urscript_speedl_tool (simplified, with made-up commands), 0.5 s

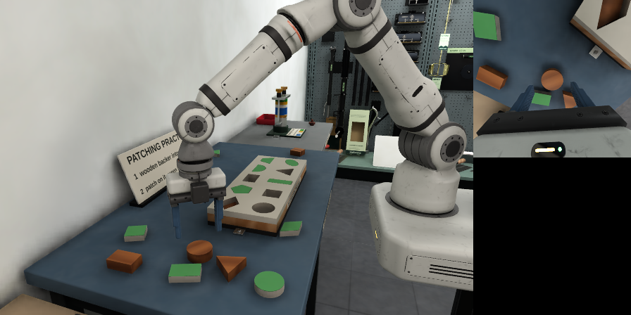R -84 352 599, 0 100 0, 95 0 31, 74. Base. Camera 420, 0 32 95, 100 1 0

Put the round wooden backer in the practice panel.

speedl(in_tool([-0.001, -0.001, 0.052, -0.01, -0.01, 0.10]), a=5)
rq_move(84)
set_base([0.000, 0.000, 0.000])
